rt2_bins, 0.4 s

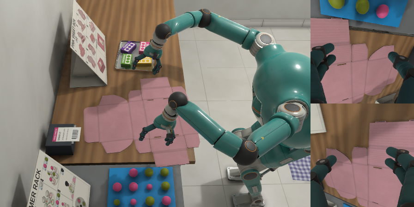R 683 -168 925, 34 4 -94, -93 -11 -34, 91, tips 0 -57 146, 12 51 147, -12 51 147. L 652 270 931, 34 4 -94, 94 11 34, 99, tips 0 58 146, 12 -58 147, -12 -58 147. Base. Camera 720 1124 2094, -5 -67 -74, -100 4 3

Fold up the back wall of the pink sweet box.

0 142 129 118 128 128 128 115 128 137 128 128 123 128 128 123 128 141 130 118 128 127 128 90 128 116 128 128 139 129 128 139 129 128 128 128
